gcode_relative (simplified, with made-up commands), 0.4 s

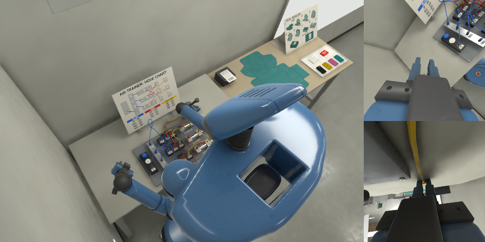R 559 -418 19, -3 -73 -68, 100 -4 0, 11. L 432 283 306, 60 -31 -74, -79 -37 -49, 22. Base. Camera -129 447 1586, 37 -38 -85, -68 -74 4

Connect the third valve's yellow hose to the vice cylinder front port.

T1 G91 G1 X-1.1 Y-0.1 Z23.0 A0.0 B0.0 C0.0 S0.1
